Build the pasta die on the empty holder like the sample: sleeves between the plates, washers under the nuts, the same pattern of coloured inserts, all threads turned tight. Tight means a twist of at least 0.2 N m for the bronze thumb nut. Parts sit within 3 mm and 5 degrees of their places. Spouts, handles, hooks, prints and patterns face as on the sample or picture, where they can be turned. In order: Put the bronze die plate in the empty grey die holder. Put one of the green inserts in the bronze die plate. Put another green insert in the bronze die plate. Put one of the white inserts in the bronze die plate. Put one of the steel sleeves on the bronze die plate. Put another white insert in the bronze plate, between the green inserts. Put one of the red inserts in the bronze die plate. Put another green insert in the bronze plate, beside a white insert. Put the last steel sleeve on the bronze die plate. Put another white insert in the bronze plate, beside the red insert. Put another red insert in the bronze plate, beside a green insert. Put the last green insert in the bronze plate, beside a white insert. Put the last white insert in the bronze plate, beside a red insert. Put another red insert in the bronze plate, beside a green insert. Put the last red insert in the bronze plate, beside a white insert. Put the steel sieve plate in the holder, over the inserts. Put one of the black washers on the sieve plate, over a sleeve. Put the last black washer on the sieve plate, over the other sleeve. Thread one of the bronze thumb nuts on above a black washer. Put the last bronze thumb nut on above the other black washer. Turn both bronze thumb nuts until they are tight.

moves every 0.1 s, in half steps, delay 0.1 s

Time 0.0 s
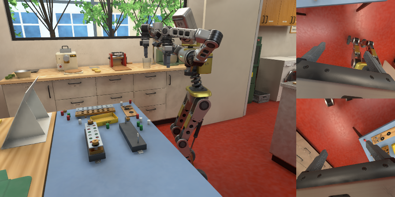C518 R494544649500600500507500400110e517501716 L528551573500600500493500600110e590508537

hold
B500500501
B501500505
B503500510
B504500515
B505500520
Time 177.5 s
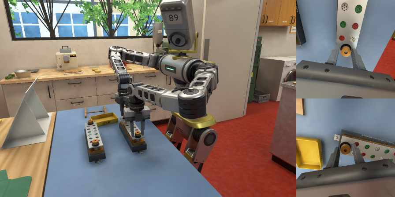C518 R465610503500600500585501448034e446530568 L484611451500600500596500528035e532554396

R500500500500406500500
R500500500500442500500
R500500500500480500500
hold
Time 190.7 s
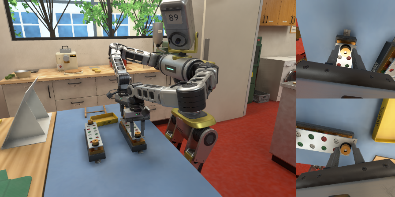C518 R465611503500600500417500555035e447526566 L484612451501600500411501455035e531549396

R500500500500394500500e500504502 L500500500500396500500e502500502
R500500500500392500500 L500500500500396500500
R500500500500392500500 L500500500500394500500
R500500500500394500500 L500500500498394500500
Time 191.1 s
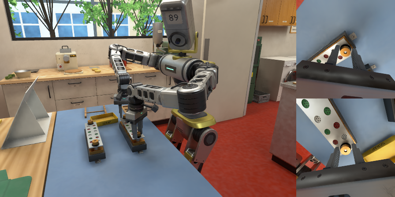C518 R465611503500600500403500477035e447527567 L484612451501600501471501404035e531550396

R500500500500394500500e500502500 L500500500498396500500
R500500500500392498500 L500500502500396502500
R500500500500392498500 L500500500500394502500e500502502
R500500500500394500500 L500500500500394500500
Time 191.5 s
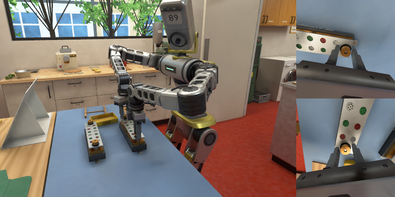C518 R465611503500600501450501413035e446528567 L484612451500600500548500413035e532552396

R500500500500392500500 L498500500500394500500
R500500500500392500500e500502500 L500500498500402500500
R500500500500394500500 L500500500500440500500
R502500500500394500500
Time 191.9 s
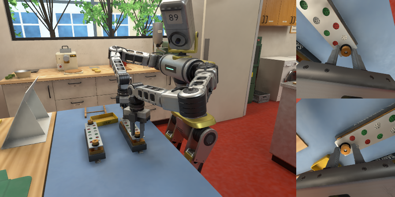C518 R465611503500600500529500404035e446529567 L484612451500600500595500468035e532553396

R500500500500392500500e500502502
R498500500500392500500 L500500500500500500500
R500500500500394500500
R500500500500400500500
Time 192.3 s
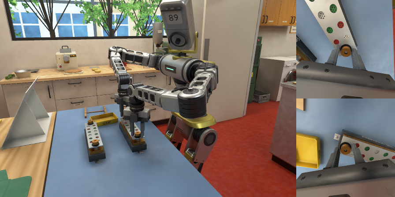C518 R465611503500600500590500456035e446530568 L484612451500600500596500472035e532553396

R500500500500438500500e500498498
R500500500500480500500
hold
R500500500500500500500
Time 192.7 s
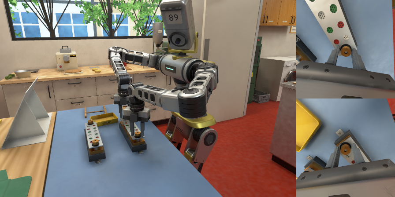C518 R465611503500600500600500492035e446530568 L484612451500600500596500471035e532553396

hold
R500500500500504500465 L500500500500500500465
R500500500500524500500
R500500500500546500500
R500500500500574500500
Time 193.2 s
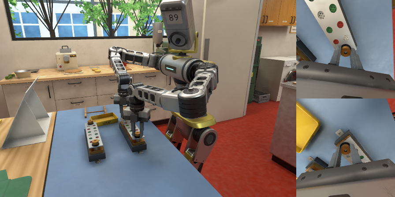C518 R465611503500600500598500480026e446530568 L485612451500600500596500471026e532553396

R500500500500596500500e500496498 L498500500500504500500
R500500500500606500500 L498500500500522500500
R500500500500608500500 L498500500500546500500
R500500500500606500500e503490497 L498500500500574500500
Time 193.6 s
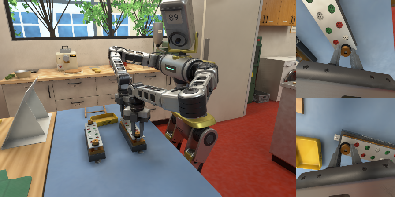C518 R465611503500600500560500420026e446530568 L484612451500600500592500460026e532553396

R500500500500606500500 L498500500500594500500e496488501
R500500500500608500500 L500500500500604500500
R500500500500608500500 L500500500500606500500
R500500500500606500500 L500500500500606500500
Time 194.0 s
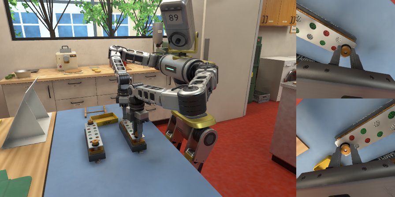C518 R465611503500600500483500402026e446528567 L484612451500600500543500410026e531551396

R500500500500606500500 L500500500500606500500
R500500500500608500500e501492496 L500500500500604500500e496490499
R500500500500608500500 L500500500500604498500
R500500500500606500500 L500500500500606498500
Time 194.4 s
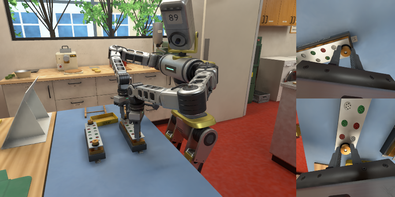C518 R465611503500600500416500445026e447527567 L484612451500600500465500406026e531550396

R500500500500606500500e503492497 L500500500500606500500
R500500500500608500500 L500500500500606500500
R500500500500608500500 L500500500500606500500
R500500500500608500500 L498500500500604498500e498492500
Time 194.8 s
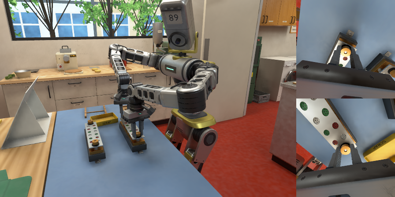C518 R465611503500600500403500523026e447526567 L485612451500600500408500460026e531549396

R500500498500606500500 L498500500500604498500
R500500500500606500500e503490495 L498500500502606500500
R500500500500608500500 L498500500502606500500
R500500500500608500500 L498500500500606500500e498488500
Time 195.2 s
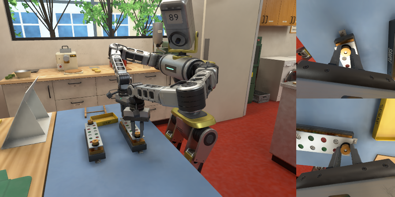C518 R465611503500600500450500587026e447524566 L485612451500600500408500538026e531548396

R500500500500608500500 L498500500500606500500
R498500500500608500500e504488493 L498500500500604500500
R498500500500608500500 L498500500500604500500
R500500500500610500500 L498500500500606500500
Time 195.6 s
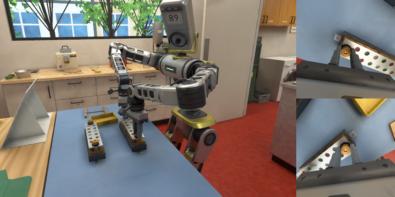C518 R465611503500600500528500596027e448522565 L484612451500600500462500593026e530546397

R500500498500602500500 L500500500500608500500
R500500500500564500500 L502500500500610500500
L500500500498600500500
L500500500498562500500
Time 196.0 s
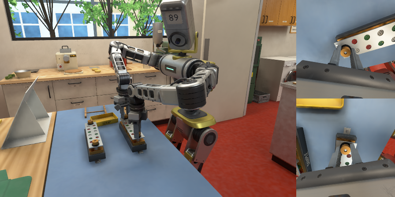C518 R465611503500600500576500564026e448522564 L484612451500600500540500592027e530546397

hold
R500500500500502500500 L500500498500506500500
hold
hold
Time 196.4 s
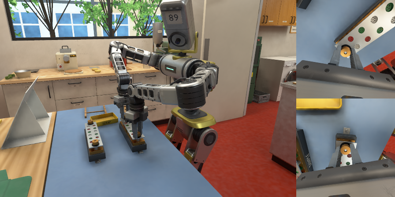C518 R465611503500600500577500564026e448522564 L484612451500600500557500582026e530546397

R500500500500518500500 L500500500500516500500
R500500500500532500500e503492497 L500500500500530500500e498492502
R500500500500524500500 L498500500500524500500
hold
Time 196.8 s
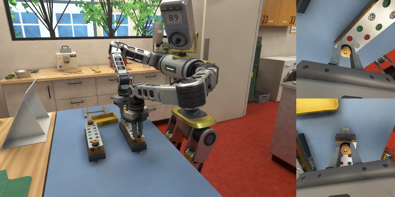C518 R465611503500600500585500553026e449521564 L484612451500600500567500574026e530545397

L500500498
hold
R500500500500500500510 L500500498500500500510
R500500500500500500509 L500500498500500500509
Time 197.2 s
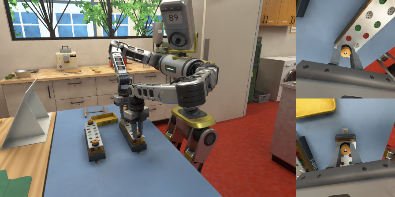C518 R465611503500600500586500552026e449521564 L484612451500600500568500573025e530545397

R500496500 L500496498
R500486500 L500486500
R500474502 L500474500498498500500
R496456507500492500500 L504456493498492500500
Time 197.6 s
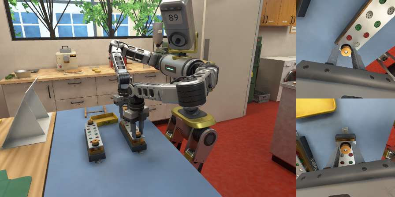C518 R465609503500600500586500552035e449519565 L484610451500600500568500573034e530543396

R493444515500484500500 L507442485500484500500
R491446523500476500500 L511446478500476500500
R488458528500470500500 L512456472500470500500
R487468532500468500500 L513466470500468500500
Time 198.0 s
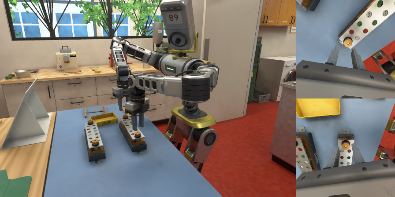C518 R463598507499600500577501563035e451515574 L486599447500600499557501582034e536539394

R487474532500468500500 L513472470500468500500
R485478530500468500500 L513478468500468500500
R488482528502470500500 L513484470500468500500
R491490523502476500500 L510490475500476500500
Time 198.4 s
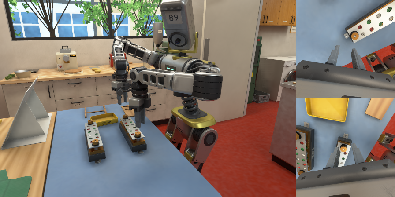C518 R460592514500600499560501580035e453515583 L489593440500600499535501594034e544538392

R492498517500484500500 L506496483500484500500
R496500509500492498500
L500500498
hold
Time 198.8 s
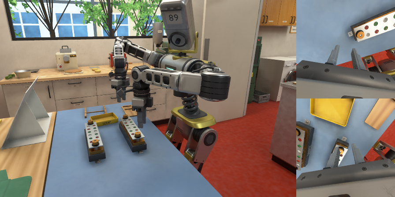C518 R459591517500600500551500586035e453516586 L490592437500600499525501597034e546538391

hold
hold
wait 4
L500500500500498500500
hold
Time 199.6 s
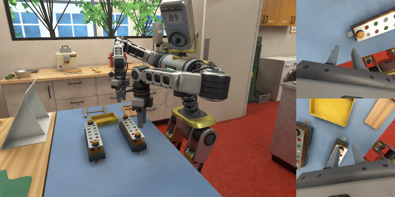C518 R459591517500600500551500586035e453516586 L490592437500600499525501597034e546538391

hold
hold
hold
hold
